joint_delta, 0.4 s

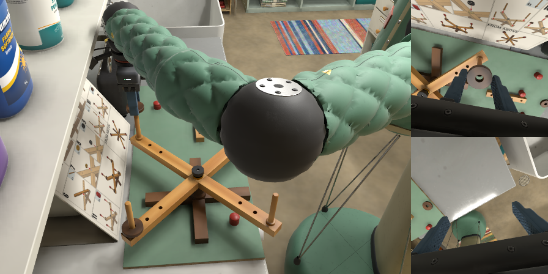R joints 110 59 -106 109 -80 88 -131, 733 -333 270, 0 0 -100, 0 -100 0, 110. L joints 107 56 -110 109 97 -81 69, 745 311 206, 0 0 -100, 31 -95 0, 43. Torso joints 703. Camera 399 1017 769, 17 -73 -66, -97 -24 1

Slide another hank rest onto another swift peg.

L489500498501488509503495
